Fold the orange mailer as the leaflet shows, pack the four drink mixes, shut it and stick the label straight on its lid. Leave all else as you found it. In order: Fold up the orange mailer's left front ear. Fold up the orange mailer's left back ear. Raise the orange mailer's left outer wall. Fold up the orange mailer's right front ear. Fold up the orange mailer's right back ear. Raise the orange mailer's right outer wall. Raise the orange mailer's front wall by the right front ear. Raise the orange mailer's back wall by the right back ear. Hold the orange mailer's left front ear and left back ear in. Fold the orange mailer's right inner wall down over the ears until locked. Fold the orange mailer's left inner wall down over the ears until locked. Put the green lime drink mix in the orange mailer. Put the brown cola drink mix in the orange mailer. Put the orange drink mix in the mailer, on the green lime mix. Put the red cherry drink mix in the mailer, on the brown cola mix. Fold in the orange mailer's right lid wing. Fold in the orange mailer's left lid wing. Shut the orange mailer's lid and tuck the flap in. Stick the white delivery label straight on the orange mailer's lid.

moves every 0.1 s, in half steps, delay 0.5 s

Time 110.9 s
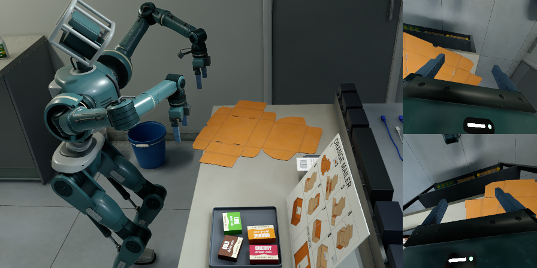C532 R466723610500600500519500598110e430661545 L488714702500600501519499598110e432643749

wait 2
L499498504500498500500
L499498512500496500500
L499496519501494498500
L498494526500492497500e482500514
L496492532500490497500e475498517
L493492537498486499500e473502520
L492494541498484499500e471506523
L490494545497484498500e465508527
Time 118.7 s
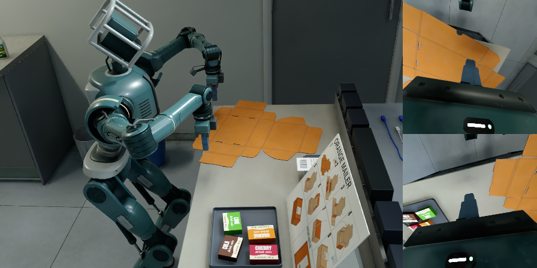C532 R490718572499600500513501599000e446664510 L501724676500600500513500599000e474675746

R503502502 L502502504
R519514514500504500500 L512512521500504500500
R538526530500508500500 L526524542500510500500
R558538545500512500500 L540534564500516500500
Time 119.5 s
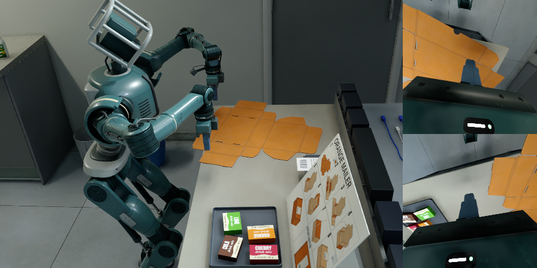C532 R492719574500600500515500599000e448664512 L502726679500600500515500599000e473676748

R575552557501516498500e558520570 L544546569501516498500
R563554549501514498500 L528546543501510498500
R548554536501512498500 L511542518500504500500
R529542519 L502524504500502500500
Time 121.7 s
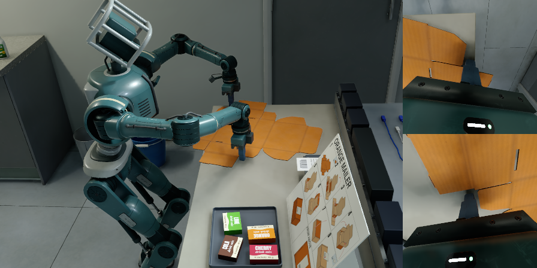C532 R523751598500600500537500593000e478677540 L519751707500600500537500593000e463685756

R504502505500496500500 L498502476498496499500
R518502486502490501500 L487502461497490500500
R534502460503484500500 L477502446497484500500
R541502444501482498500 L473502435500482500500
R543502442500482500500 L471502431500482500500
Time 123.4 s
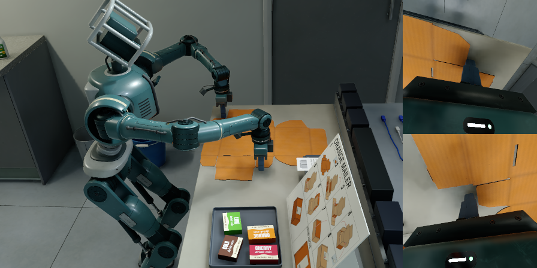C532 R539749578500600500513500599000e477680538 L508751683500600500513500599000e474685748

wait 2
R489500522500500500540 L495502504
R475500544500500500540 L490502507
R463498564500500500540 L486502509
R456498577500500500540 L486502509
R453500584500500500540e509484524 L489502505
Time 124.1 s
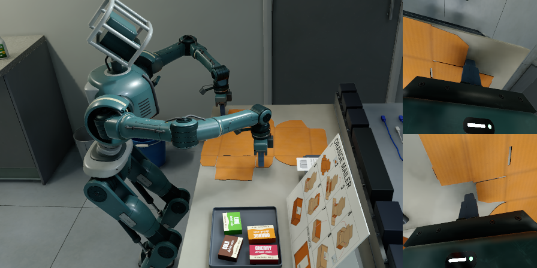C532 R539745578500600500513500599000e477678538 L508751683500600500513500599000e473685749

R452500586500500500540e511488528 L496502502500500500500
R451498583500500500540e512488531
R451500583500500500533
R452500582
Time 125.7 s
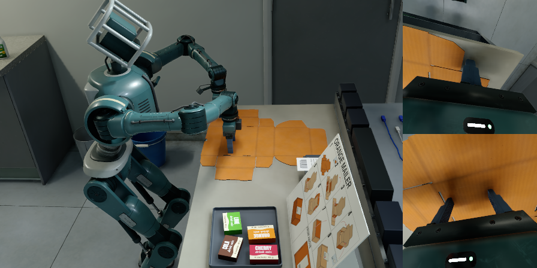C532 R514750620501600500516500599080e483676554 L505751685500600500513500599000e471686750

L499502484500504500500
L501498486
L500484490
L499466487
L499454482e505480496
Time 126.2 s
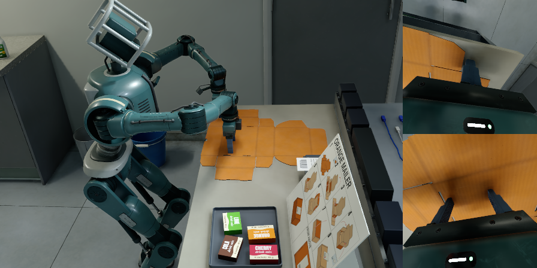C532 R514750620501600499516500599080e483676554 L505751684500600500514500599000e471686750

L497452473e512476491
L495456466e517476483
L495464459
L493476452496502502500
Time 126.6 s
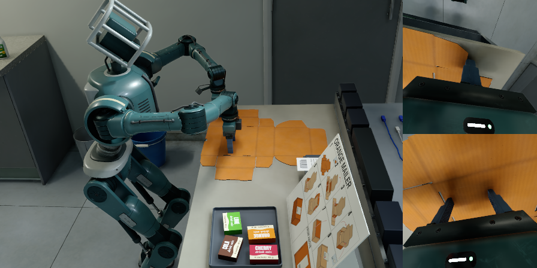C532 R514750620501600499516500599080e483676554 L505749683501600501515499599000e472685749

L491488444
L492508437493500502500
L493526432490500503500
L493538432489500502500
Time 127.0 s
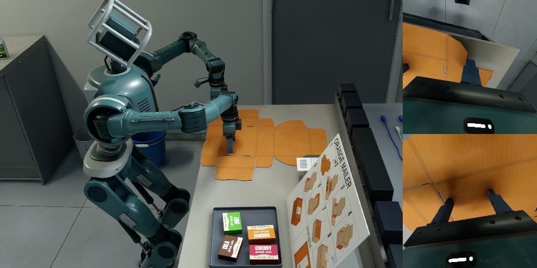C532 R514750620501600499516500599080e483676554 L504739678501600501514499599000e475681747

L493542435490500500500
L495548449492500501500
L499546464492500501500
L510514483
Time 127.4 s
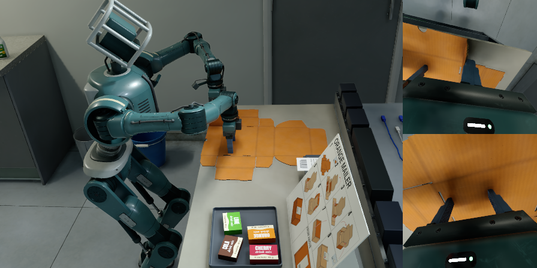C532 R514750620501600499516500599080e483676554 L502737666499600498515502599000e481679740

L526480495497500500500
L556466499e504478495
L581472505
L597486519502500501500
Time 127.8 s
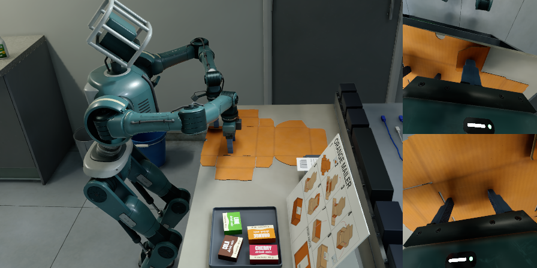C532 R514750620501600500516500599080e483676554 L500747654499600492515508598000e488684732

L600500536504500501500
L599508548506500499500
L598512552507500498500
L599514555507500498500e509500484
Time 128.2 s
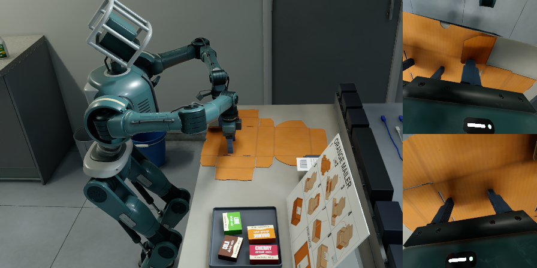C532 R514750620501600499516500599080e483676554 L508743652499599490515510598000e489684731

L597514557507500498500e513500479
L597514554507500498500e516504472
L591518552507500498500e518506466
L567522537506500499500
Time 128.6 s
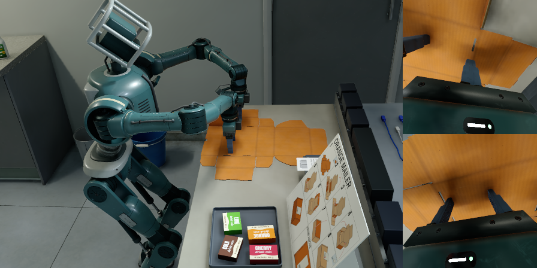C532 R514750620501600500516500599080e483676554 L528743661499600493515507599000e490683728

L540526520
L518526506
L507522500
L503514500
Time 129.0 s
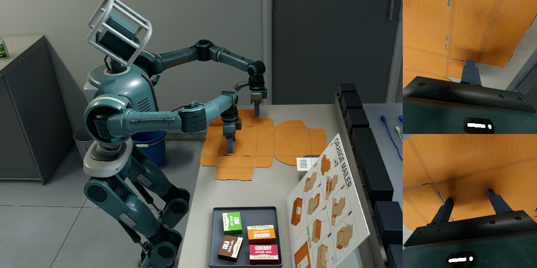C532 R514750620501600499516500599080e483676555 L548745672499600498515502599000e493684724

hold
hold
hold
hold
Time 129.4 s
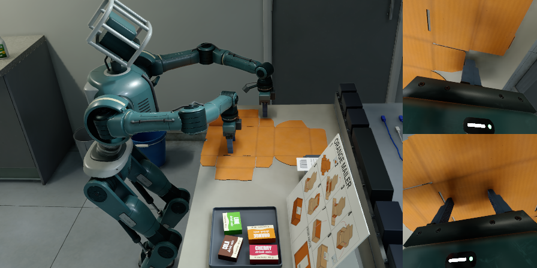C532 R514750620501600500516500599080e483676554 L555750676499600500515501599000e495686719

hold
L503504500
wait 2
L504504501
hold
L503504500
L502504494
L501502488
L501498488500500500500
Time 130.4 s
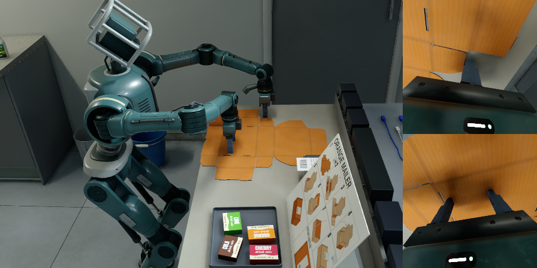C532 R514750620501600500516500599080e483676555 L555751676500600500515500599000e495687719

L500492493
L501474488
L499460484
L498452476
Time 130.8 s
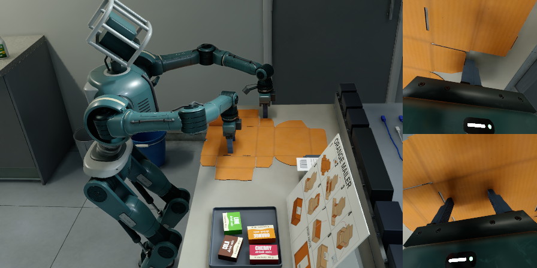C532 R514750620501600500516500599080e483676554 L556751675500600500515500599000e495687718

L498456469
L496460462
L493470455e505478479
L493486445496500502500
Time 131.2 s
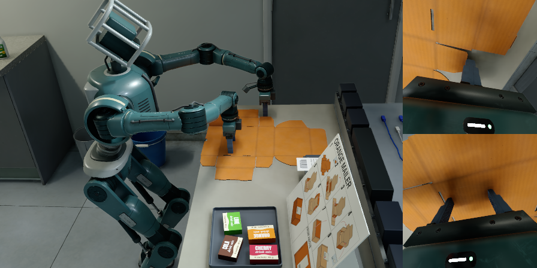C532 R514750620501600499516500599080e483676554 L555747675500600501515499599000e495686718

L490504436493500502500
L491526431493502502500
L493536432492500501500
L493544435492500501500
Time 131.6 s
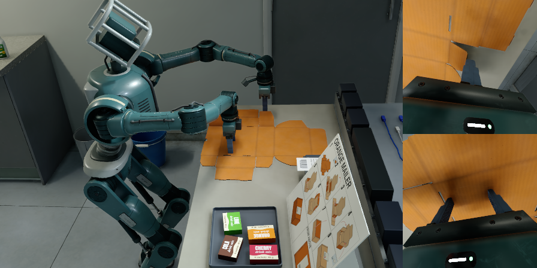C532 R514750620501600499516500599080e483676554 L555738669500600500515499599000e496682716

L493550442490500503500
L495544459492500501500
L492532477493500500500
L482498497
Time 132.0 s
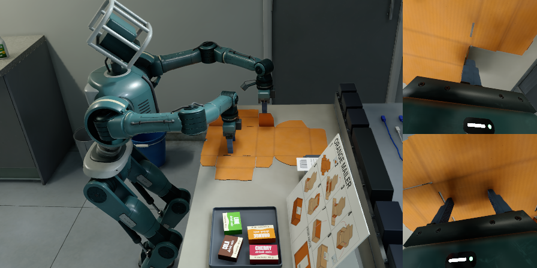C532 R514750620501600499516500599080e483677554 L553739656499600497515503599000e498681710

L465466514e492478538
L446464530e484474563
L434482546502500501500e474480575
L451500573503500502500
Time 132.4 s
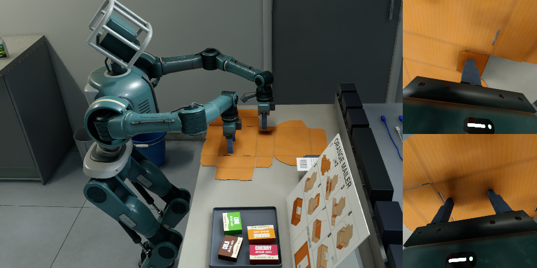C532 R514750620501600500516500599080e483677554 L551748645499600491515509598000e500687704

L476508597506500502500
L492510608507500500500
L496514611507500500500
L497514612507500500500e453496567
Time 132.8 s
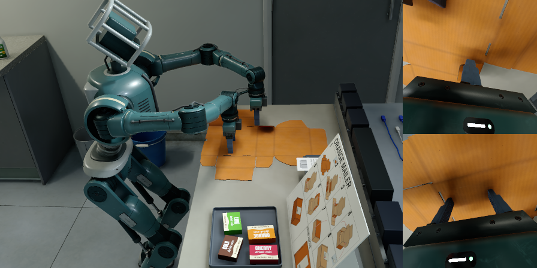C532 R514750620501600500516500599080e483676555 L541742649499599490515510598000e498684712

L497514612506500499500
L500512609506500499500
L499516603507500500500
L500522574
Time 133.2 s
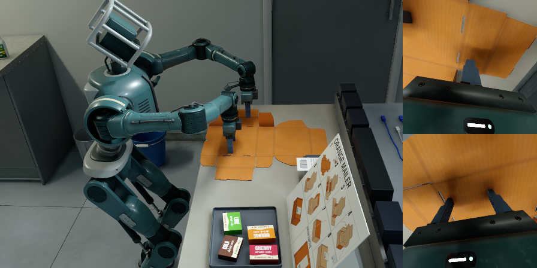C532 R514750620501600500516500599080e483676554 L535743669500600494515506599000e490684729

L500526540503500500500
L501526516
L500522503
hold
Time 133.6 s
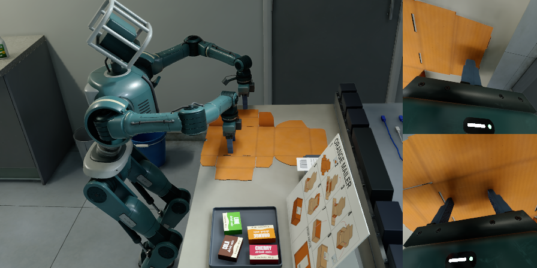C532 R514750620501600500516500599080e483677554 L534746692500600498515502599000e480684742

L504506498
hold
hold
L501504496
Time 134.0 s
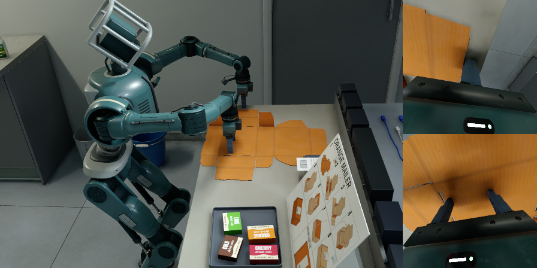C532 R514750620501600500516500599080e483677554 L533750700500600500515500599000e475686747

L500502490
L499498487
L502492491499500502500
L501474488493500502500
L499458484489500502500e495480504
L498452476489502502500e499482502
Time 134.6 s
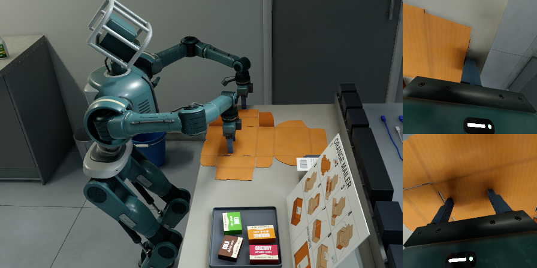C532 R514750620501600499516500599080e483677554 L533751700500600500515500599000e476686746

L496454468488502503500e502484497
L495462459486502502500e502488497
L494466454486500502500e508496493
L493478442488500503500e515500486
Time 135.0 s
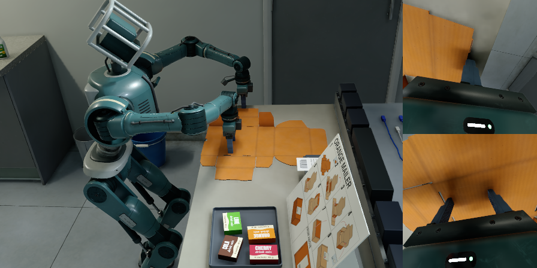C532 R514750620501600499516500599080e483677554 L533749699500600499515501599000e476686746

L492496437490500503500e517500483
L493518445492502501500
L496534465497500500500
L500544493510500500500
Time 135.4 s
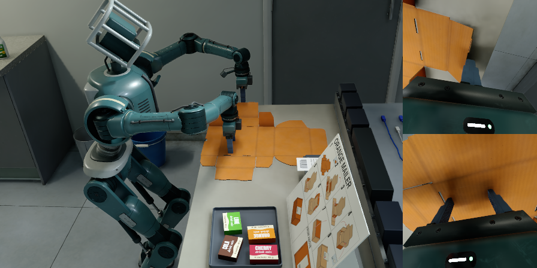C532 R514750620501600499516500599080e483677554 L532738694499600491515509599000e476682746

L505554511522500497500
L505554514522500497500
L504546508517500497500
L502536501
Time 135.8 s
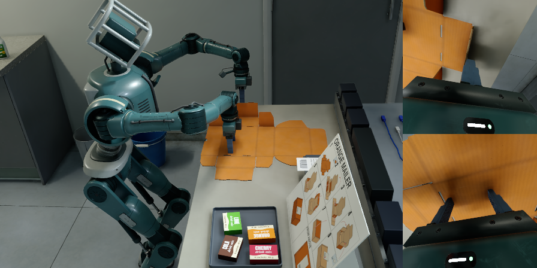C532 R514750620501600500516500599080e483676554 L531736682498599485515515598000e479682743

L502526491
L501516486
L500506483
L501492486497500500500
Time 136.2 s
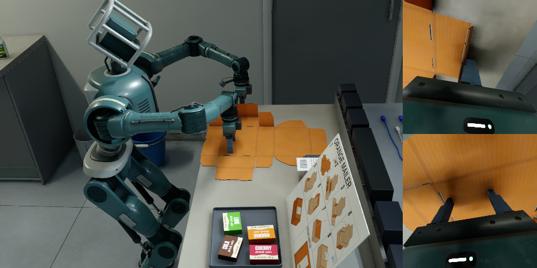C532 R514750620501600500516500599080e483676554 L531746683500600496515504599000e482684740

L499478484
Re502512501 L498464479492502501500e500482500
L497454473489502502500
L496452465489500502500
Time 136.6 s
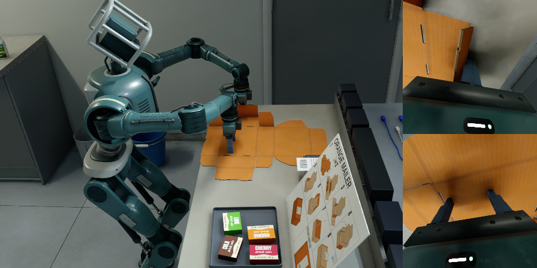C532 R514750620501600499516500599080e483676554 L530751682500600500515500599000e483686739

L495456459489500502500
L493466452488500503500
L492476447488500503500
L492492437485500504500
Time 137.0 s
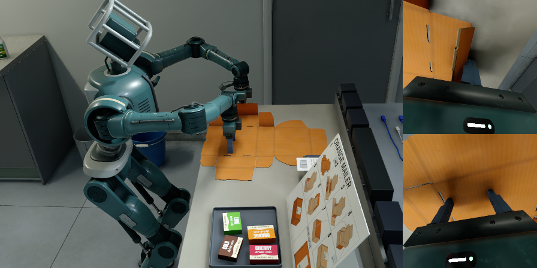C532 R514750620501600499516500599080e483676554 L530747681500600499515501599000e483684739

L493504435485500504500
L491512434489500502500
L493514442e519498471
R500524500 L498508479
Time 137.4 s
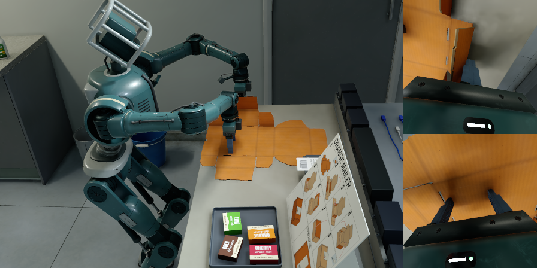C532 R514750620501600499516500599080e483676554 L529737675499600493515507599000e484681737

R500518500 L508498523503500500500
R500500500 L515490568507500500500
R502478501 L517490595511500498500
R502468501 L516494593512500497500
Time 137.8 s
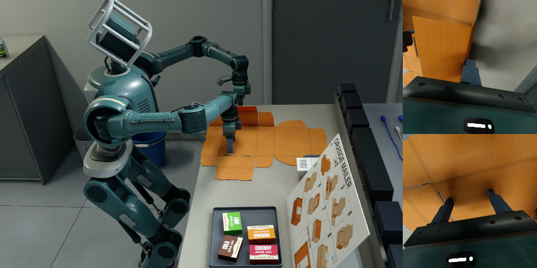C532 R514750620501600499516500599080e483676554 L527736662497599484515516598000e488682733

R500470500 L512500575514500498500
R498486499 L509504542
L504504515
L500502503501500498500
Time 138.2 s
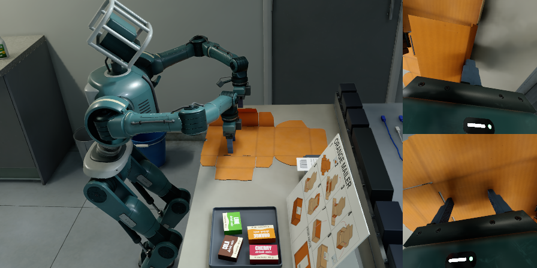C532 R514750620500600500516500599080e483677554 L528736665498599486515514598000e487681734

hold
hold
hold
hold
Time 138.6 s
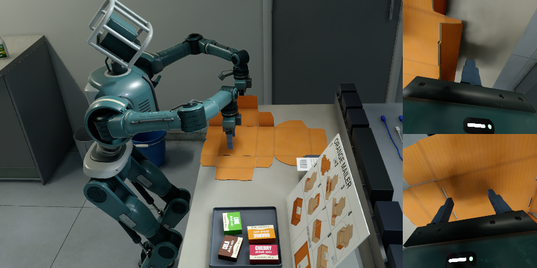C532 R514744620500600500516500599080e483674554 L530735680499600494515506599000e482681740

L498500499
hold
L498500499
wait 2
R491500486500500500460 L499470502503500500540
R478500469500500500460e488490466 L496438505504500501540e500468497
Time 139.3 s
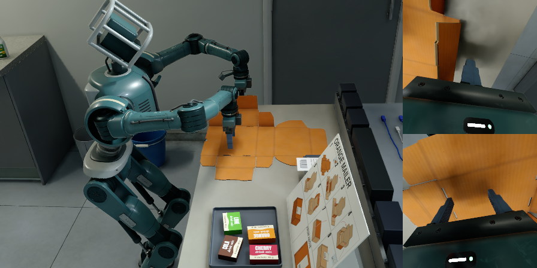C532 R514744620500600500516500599080e483674554 L530736680499600495515505599000e482681740

R470500453500500500460e481486451 L493412502506500499540
R463500446500500500460 L490406497506500499540
R460502443500500500460 L484428468506500499540
R460502443500500500460 L477460433504500501540
R461500442500500500460 L471486404502500501540
R461500442 L470500396500500500534
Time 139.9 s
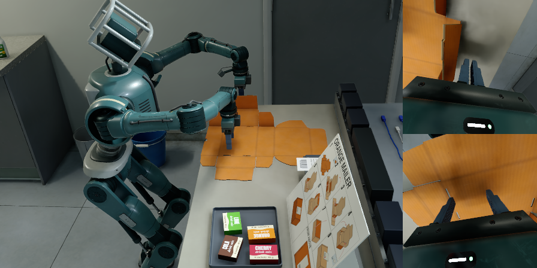C532 R512744617500600500515500599067e482673551 L530729681499600496515504599010e482678740

R460500443 L469514398e535488436
R460502443 L470528406
R460502443 L476556425
R462504447 L481586444
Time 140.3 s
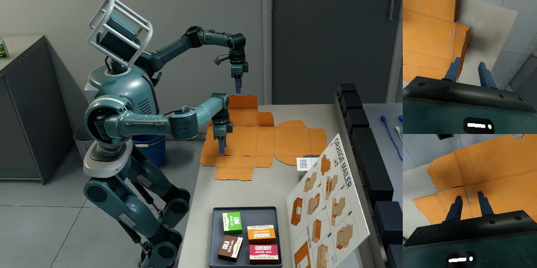C532 R504744606501600500515500599031e476671538 L527714674500600500515500599046e485671735

R474514468e471498471 L491604468
R485524489e493504492 L498608486
R494528501 L501600498
R498526503 L500586500
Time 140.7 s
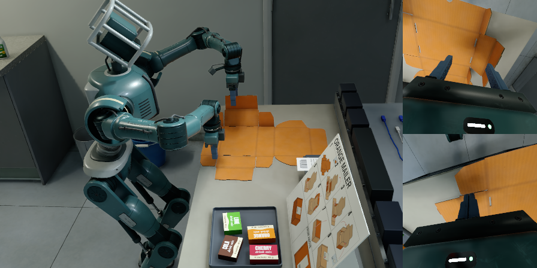C532 R495744593501600500515500599000e467671526 L521716653500600500515500599080e492669721

R500518503 L500562500e502524497
R502508501 L500542500
L500526500
L500524500
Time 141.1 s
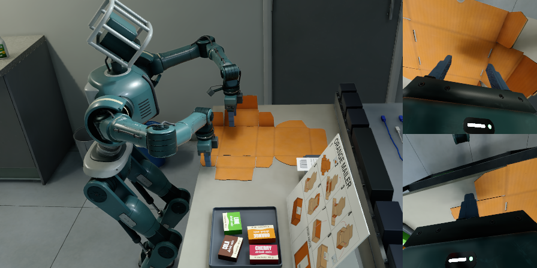C532 R490747586501600500515500599000e461672519 L518737645500600500515500599080e496678716

L500526500
hold
hold
R501504506
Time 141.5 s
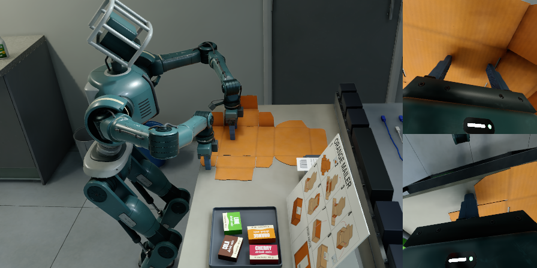C532 R489751586500600500515500599000e462674520 L518750645500600500515500599080e497684715

R502502511
R502498514
R502492511
R503476510
R505460514
R505452521
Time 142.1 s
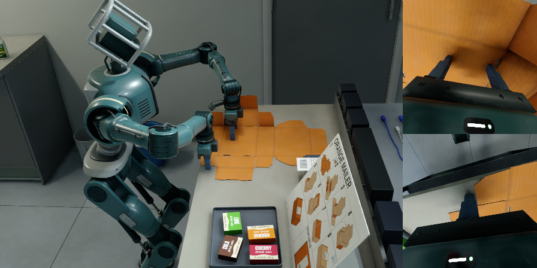C532 R489751586501600500515500599000e463674520 L518750645501600500515499599080e497684715

R506452529
R507458538
R508466543
R509480552504500501500
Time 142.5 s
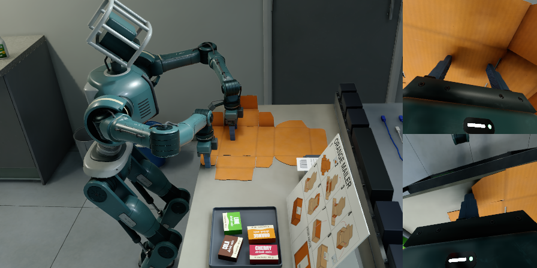C532 R489748588500600499516501599000e463673521 L518750645501600501515499599080e497684715

R511496560506500499500e531494542
R514514565507500500500e534502545
R516530566508500499500e534510545
R515542563510500500500
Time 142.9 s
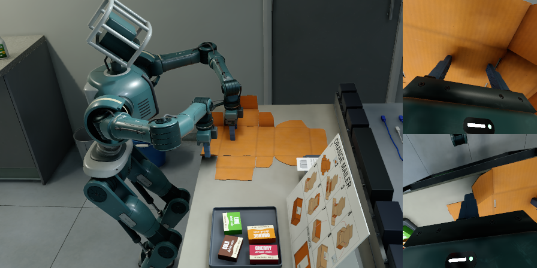C532 R490739592501600499516501599000e465668524 L518750645501600501515499599080e497684715

R513546559510500500500
R510546544508500499500
R510540530507500498500
R518506509
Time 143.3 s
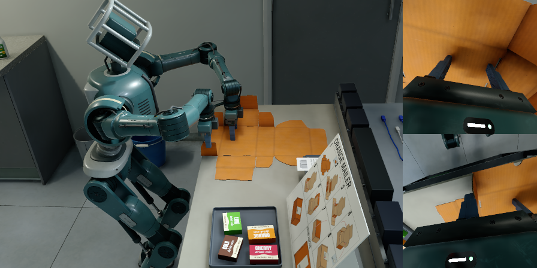C532 R491737604501600502516498599000e471667533 L518750645501600500515499599080e497684715

R532472494
R558462478
R579474466
R586492447499500502500
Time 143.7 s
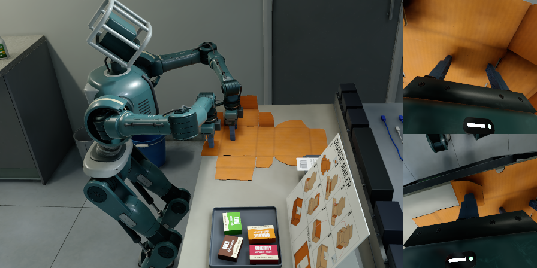C532 R493746616501600508516492598000e477672541 L518750645501600500515499599080e497684715

R580504432496500502500
R575510421494500501500
R575512418493500500500e494504488
R573514417492500501500
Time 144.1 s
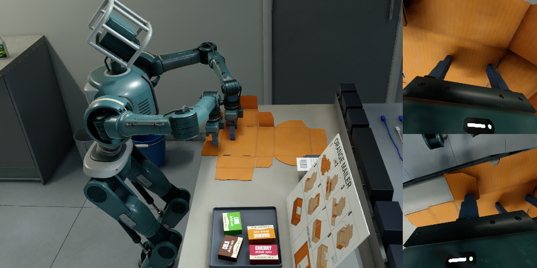C532 R500743616502600510515490598000e477672541 L518750645501600500515499599080e497684715

R573514417492500501500
R572514419494500501500
R567516425494500501500
R551520448494500501500
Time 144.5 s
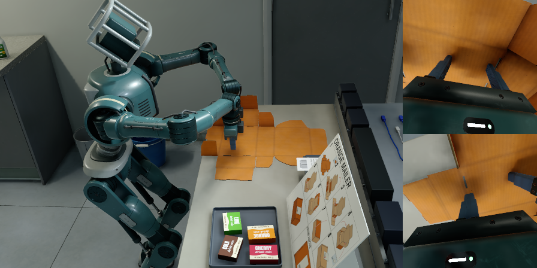C532 R517742603501600508515492598000e476675537 L518750645501600500515499599080e497684715

R529526474
R513526492
R507522498
R503514500
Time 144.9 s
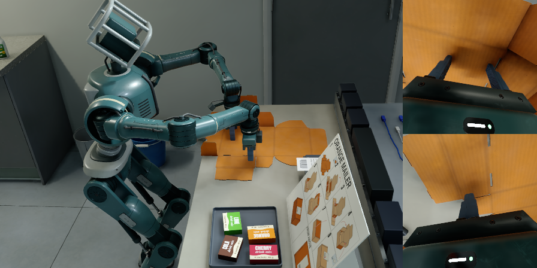C532 R532745586500600503515497599000e476677537 L518750645501600500515499599080e497684715

R502506501
hold
hold
hold
